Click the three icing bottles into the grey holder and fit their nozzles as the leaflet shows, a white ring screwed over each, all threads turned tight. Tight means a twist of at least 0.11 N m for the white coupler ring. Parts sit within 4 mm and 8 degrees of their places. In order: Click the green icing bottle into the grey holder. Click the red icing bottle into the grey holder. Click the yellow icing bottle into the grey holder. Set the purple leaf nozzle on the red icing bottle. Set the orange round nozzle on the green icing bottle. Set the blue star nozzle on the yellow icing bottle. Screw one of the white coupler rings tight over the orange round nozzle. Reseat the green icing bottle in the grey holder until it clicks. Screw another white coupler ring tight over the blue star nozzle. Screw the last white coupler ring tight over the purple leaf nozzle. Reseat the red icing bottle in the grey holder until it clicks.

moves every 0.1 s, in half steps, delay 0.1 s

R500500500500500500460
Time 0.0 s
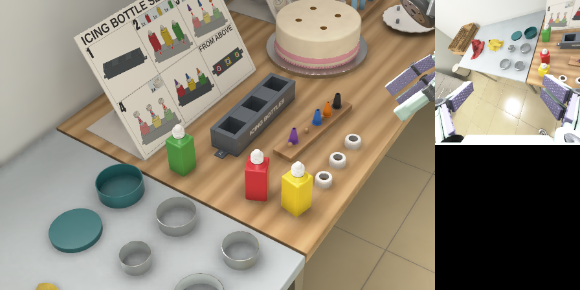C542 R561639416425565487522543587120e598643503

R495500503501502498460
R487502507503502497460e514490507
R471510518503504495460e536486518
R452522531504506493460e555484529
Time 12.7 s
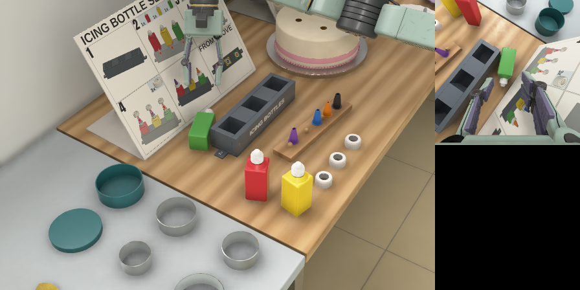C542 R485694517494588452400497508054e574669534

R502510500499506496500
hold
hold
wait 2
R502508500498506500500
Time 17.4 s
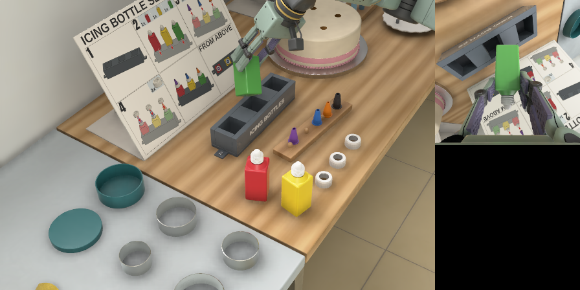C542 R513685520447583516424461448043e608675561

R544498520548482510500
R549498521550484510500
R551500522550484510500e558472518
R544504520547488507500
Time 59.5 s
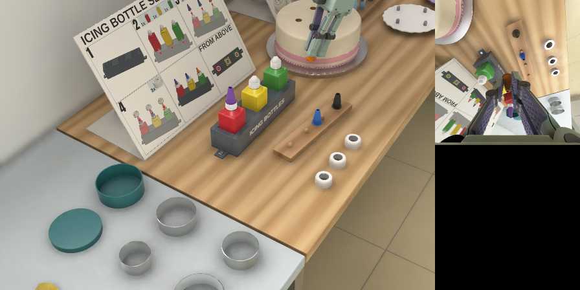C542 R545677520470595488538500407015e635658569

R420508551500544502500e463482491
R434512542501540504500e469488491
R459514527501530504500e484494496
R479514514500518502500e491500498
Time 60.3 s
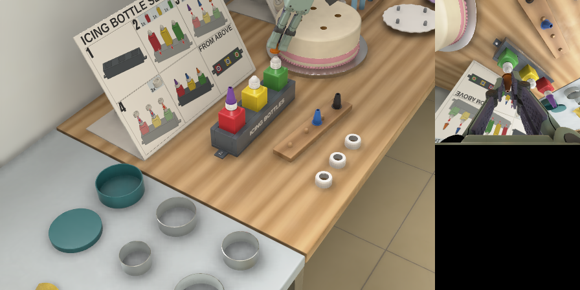C542 R528680531466594499504500400015e626653567

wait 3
R502508500
R502514500
R502520500
R500522500
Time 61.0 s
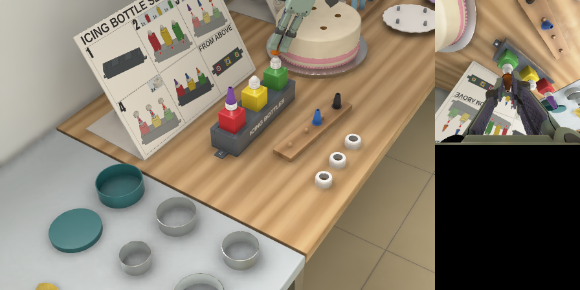C542 R528681530466594499504500400015e626654567

R500522500
R500518500
R500512500
R500508500e504498501
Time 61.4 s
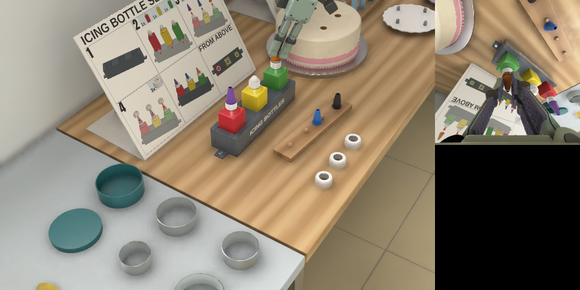C542 R528686530466594499504500400015e627657568

hold
hold
hold
R500500500500500500519
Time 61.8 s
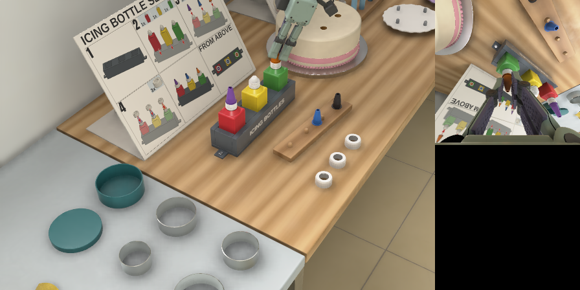C542 R528686531466594499504500400015e627656568

hold
hold
hold
hold
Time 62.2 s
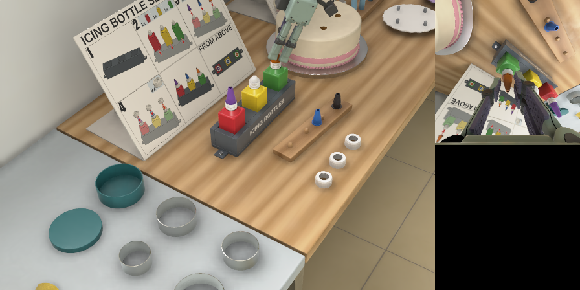C542 R528686531466594499504500400030e627656568

hold
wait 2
R504490499
R511480495
R533476483499492502500
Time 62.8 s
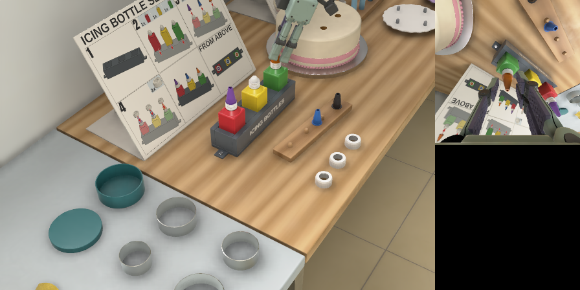C542 R529685530466594499504500400034e627656568

R555484472497482505500
R568510460498472507500e557534512
R572534451496468509500e560550509
R576550443496466509500e568564509
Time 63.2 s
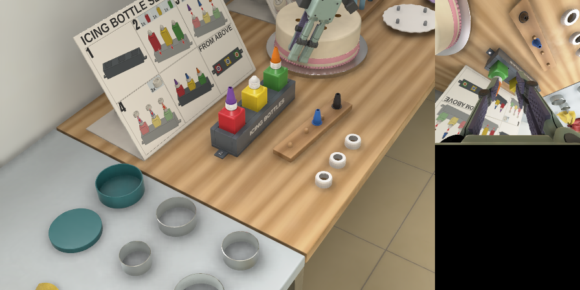C542 R540684524463592493518499402034e635659569

R574550444497468511500e567570504
R565550448497470511500e562572499
R551548456496476509500e548566494
R531540467497484505500e530546494
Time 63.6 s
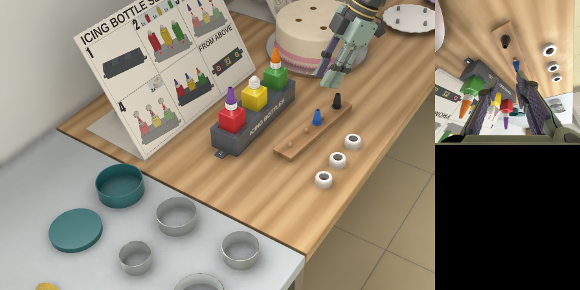C542 R555695513458589482539500408034e649673570

R512530481499490502500
R502516491
hold
hold
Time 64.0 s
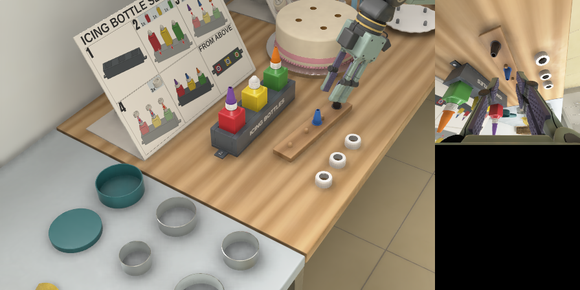C542 R557700509457588479545500411034e653680569

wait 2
R496508499
R491516496
R483532492
R479542489
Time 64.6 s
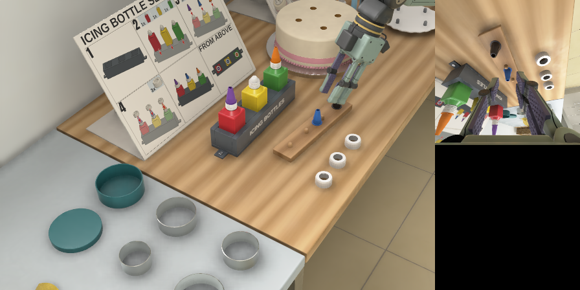C542 R556702508457588479545500411034e651681569

R479544489
R481540488
R485532491
R490522494e494502500
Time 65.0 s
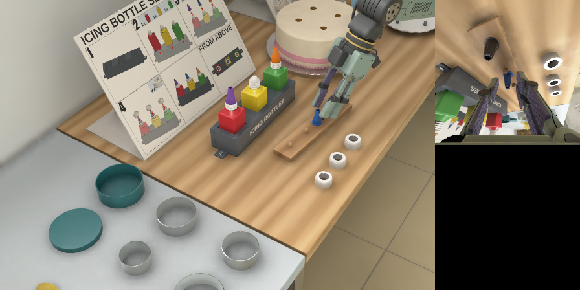C542 R551711506457588479545500411034e648686568

Re498496500
hold
R500500500
R500500500500500500479
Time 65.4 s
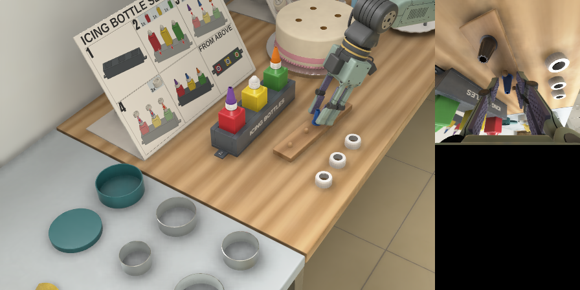C542 R551713506457588479545500411034e647686568

R500500500
hold
hold
hold
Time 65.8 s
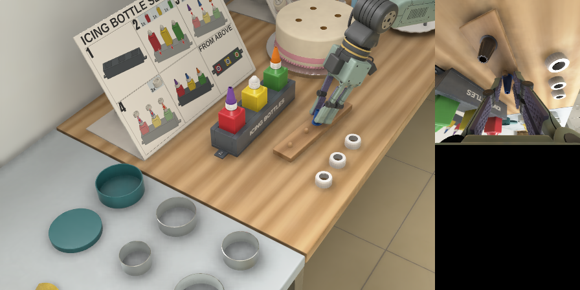C542 R551713506457588479545500411019e647686568

hold
hold
R500500500500500500496
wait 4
R500490500
R500476500
R500452500
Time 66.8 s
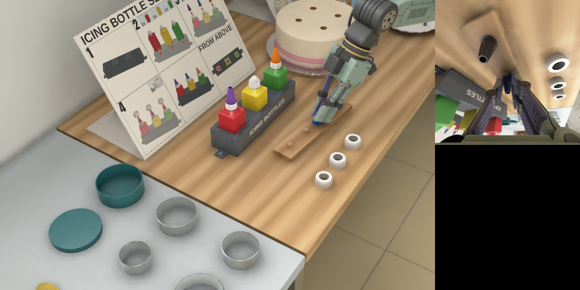C542 R551712506457588479545500411016e647685569

R500432500
R496412501
R490404501e473436507
R476404502
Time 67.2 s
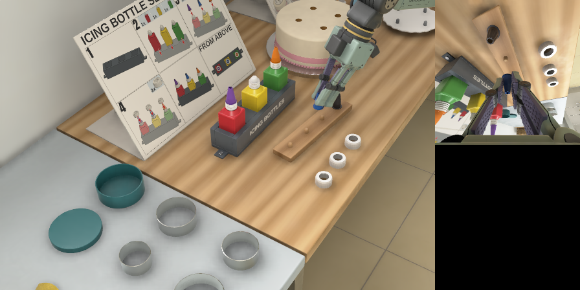C542 R550699506457588479545500410016e644678570

R461410508
R437430512500502500500
R418450517500504500500
R406476518500506500500e432472486
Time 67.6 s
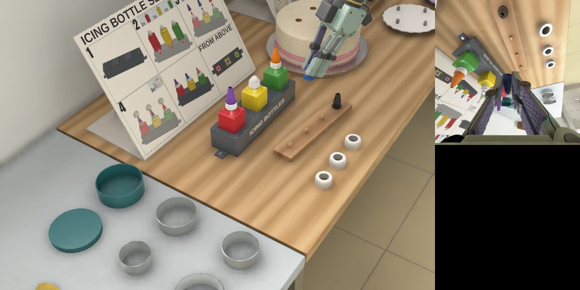C542 R543681507458588479544500410016e634665570

R404494518e438480485
R410506519500504502500e447488485
R420510518500504502500
R443514512
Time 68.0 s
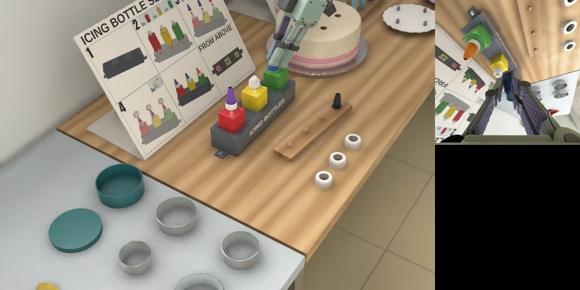C542 R522678511458588480542499409016e618660566

R467516508
R486512503500502502500
hold
hold
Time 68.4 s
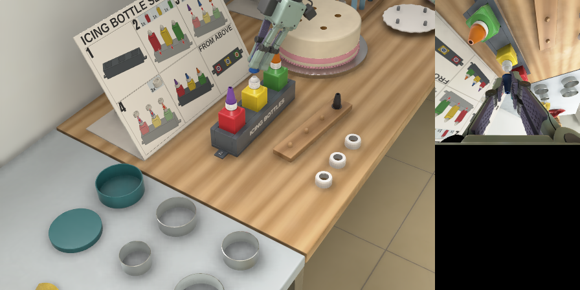C542 R515680513457588481541500409016e615661565

hold
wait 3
R502508501
R502514501
R500520502
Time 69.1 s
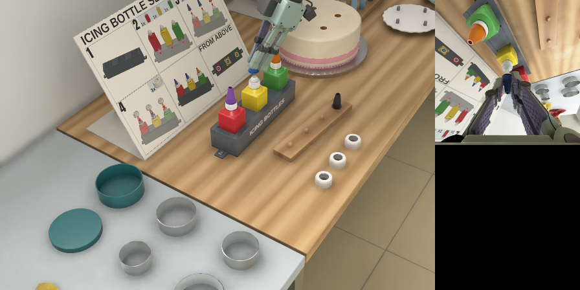C542 R515681513457588481540500408016e615662565

R500522502
R500522500
R500516500
R500512500
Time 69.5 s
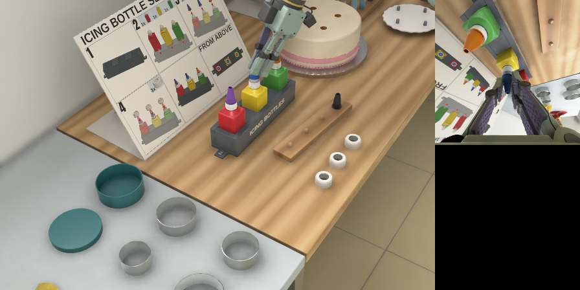C542 R516685513457588481540500408016e616664565

R500508500
hold
hold
R500502500500500500518
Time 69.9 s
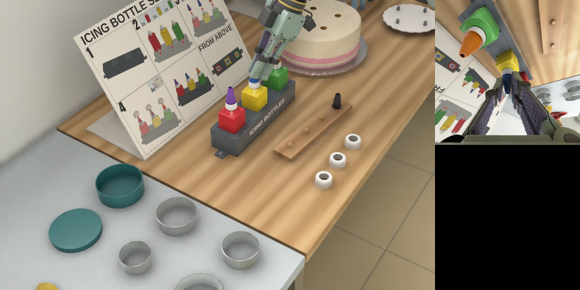C542 R516687513457588481540500408016e616666565

hold
hold
hold
hold
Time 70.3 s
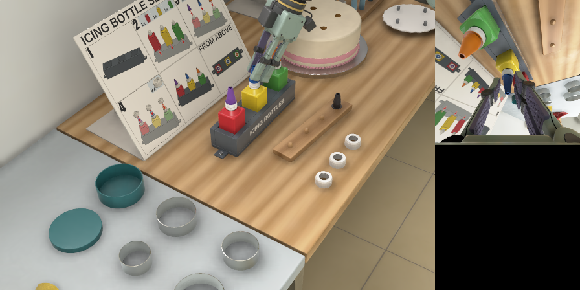C542 R516687513457588481540500408031e616666565

hold
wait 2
R506488500
R515478502502498500514e514482505
R534474495508490498500
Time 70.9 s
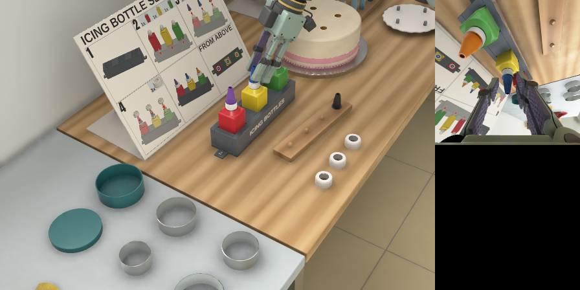C542 R516687513457588481540500408034e617665565

R554480486515478494500
R572502473522464490500
R579524463528452487500e511480501
R584538456529446484500
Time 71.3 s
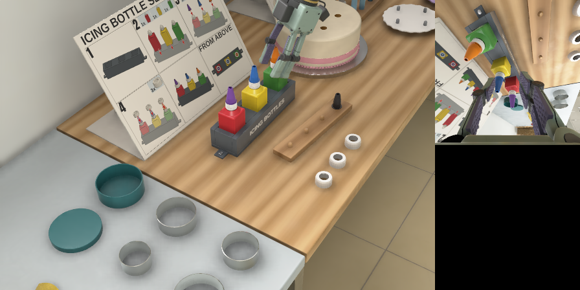C542 R526683511462591484553507415048e620661566

R586540455527446483500
R587542453524446481500
R585542453522446480500e486492495
R585542453519444479500e482490492
